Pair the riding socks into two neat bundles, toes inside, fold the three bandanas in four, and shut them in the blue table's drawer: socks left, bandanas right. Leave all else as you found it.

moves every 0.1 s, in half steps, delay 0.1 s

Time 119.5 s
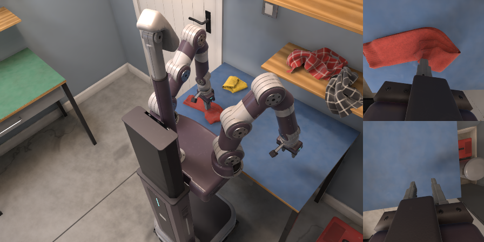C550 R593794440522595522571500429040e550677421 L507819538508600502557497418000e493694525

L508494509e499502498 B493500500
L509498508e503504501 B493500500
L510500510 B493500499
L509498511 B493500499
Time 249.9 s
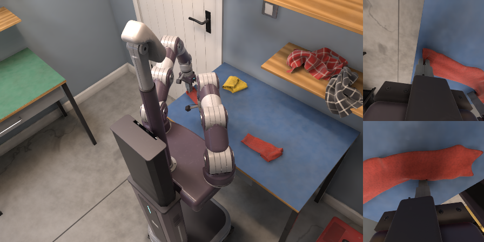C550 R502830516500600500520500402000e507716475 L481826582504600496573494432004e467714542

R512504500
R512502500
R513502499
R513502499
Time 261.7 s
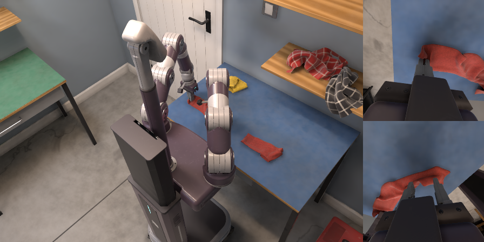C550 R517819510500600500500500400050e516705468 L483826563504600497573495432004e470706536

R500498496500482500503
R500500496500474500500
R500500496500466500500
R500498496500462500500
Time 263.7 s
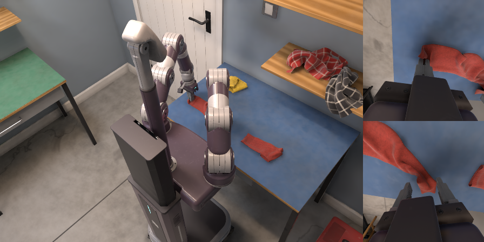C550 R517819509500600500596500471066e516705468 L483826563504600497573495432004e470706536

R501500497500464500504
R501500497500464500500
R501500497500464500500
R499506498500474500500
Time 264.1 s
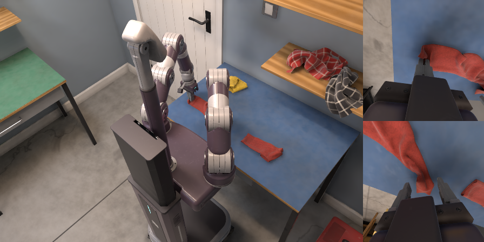C550 R517820509500600500600500499070e516705468 L483826563504600497573495432004e470706536

R499514498500486500500
R501524497
R501530497
R499524498
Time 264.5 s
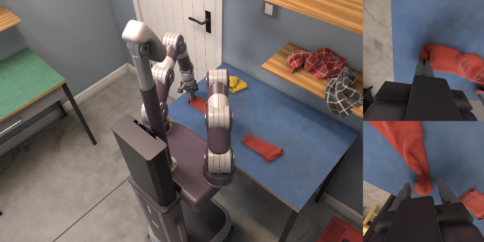C550 R517824509500600500600500509070e516709470 L483826563504600497573495432004e470706536

R499516498
hold
R501502497
hold
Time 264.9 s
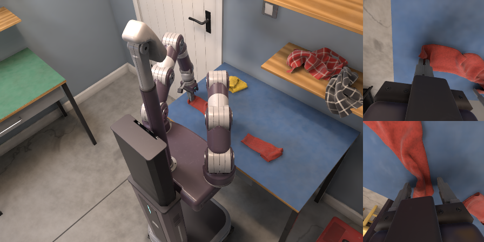C550 R517827509500600500600500509070e516711471 L483826563504600497573495432004e470706536

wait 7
R501500497
R501502497
R499502498
R499502498
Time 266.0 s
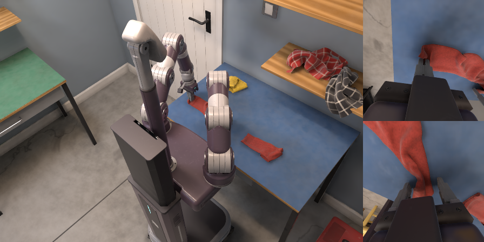C550 R517828509500600500600500508070e516711472 L483826563504600497573495432004e470706536

hold
R501500497
R501502497
hold
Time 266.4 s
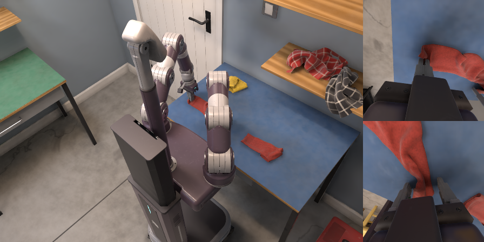C550 R517828509500600500600500509070e516711472 L483826563504600497573495432004e470706536

R499502498
hold
R501500497500500500490
hold
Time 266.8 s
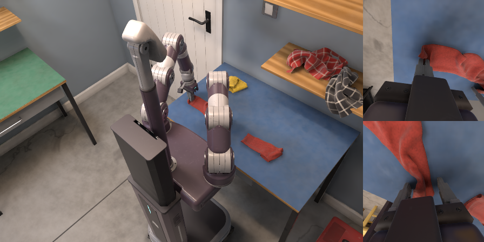C550 R517829509500600500600500509070e516712472 L483826563504600497573495432004e470706536

hold
hold
R499500498502500499490
hold
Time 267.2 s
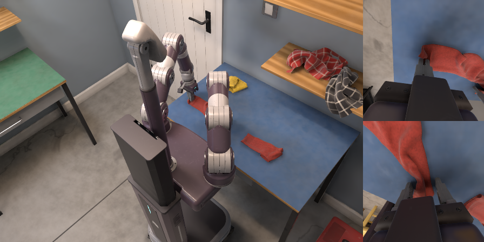C550 R517829509500600500600500508050e516712472 L483826563504600497573495432004e470706536

R501498497501500502490
R501498497
R501500497500500500490
R499500498
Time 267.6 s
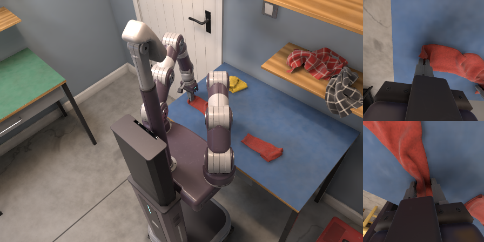C550 R517829509500600500600500508030e516712472 L483826563504600497573495432004e470706536

R499500498
hold
R501502497500500500490
hold
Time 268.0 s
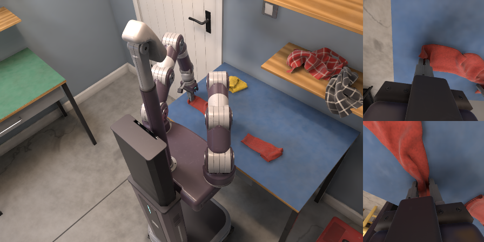C550 R517830509500600500600500509020e516712472 L483826563504600497573495432004e470706536

R499502498
hold
R501502497500500500490
hold
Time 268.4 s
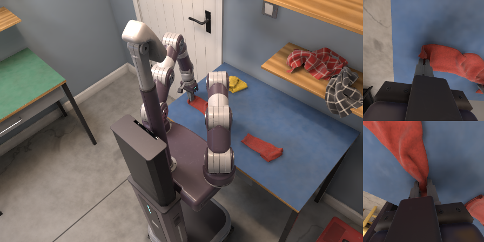C550 R517830509500600500600500509011e516713472 L483826563504600497573495432004e470706536

hold
hold
R501502497500500500495
R501500497500500500495
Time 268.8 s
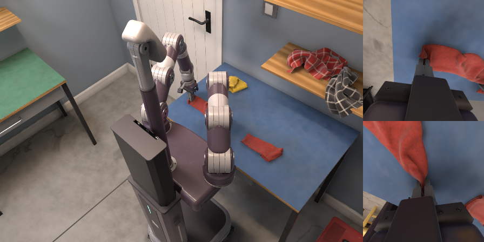C550 R517830509500600500600500509006e516713472 L483826563504600497573495432004e470706536

hold
R499502498
hold
R499502498500500500490
hold
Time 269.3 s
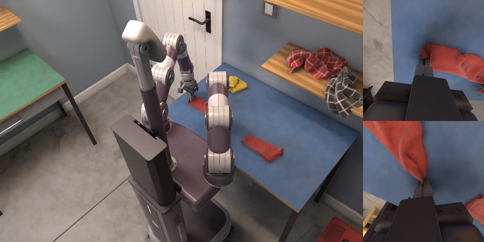C550 R517830509500600500600500509005e516713472 L483826563504600497573495432004e470706536

R501500497
hold
hold
hold
hold
R499502498
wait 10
R501500497
R501496497
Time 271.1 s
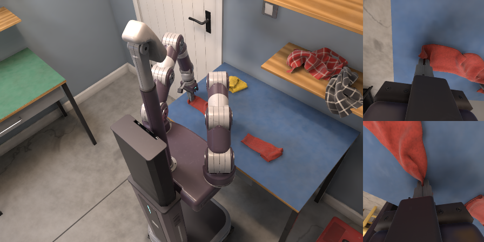C550 R517830509500600500600500509005e516713472 L483826563504600497573495432004e470706536

R500492496
hold
hold
hold
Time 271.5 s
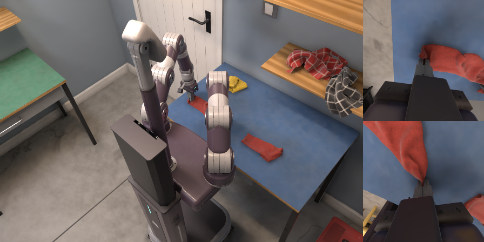C550 R517829509500600500600500509005e516712472 L483826563504600497573495432004e470706536

hold
R500498496
hold
R499498494
R499498494
R499498494
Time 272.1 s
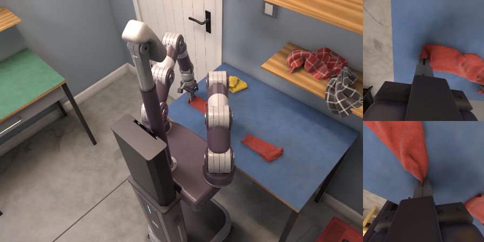C550 R517829508500600500600500509005e516711472 L483826563504600497573495432004e470706536

R499498494
R500498493
R499498491
R499498491
